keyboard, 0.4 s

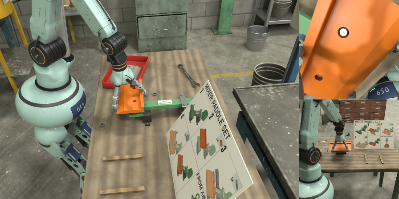R -128 671 869, 8 100 2, -99 8 -8, 142, tips 0 -82 147, 67 48 145, -69 48 146. Base. Camera 783, -3 62 78, 100 4 0

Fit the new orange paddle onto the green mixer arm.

> f10 x7
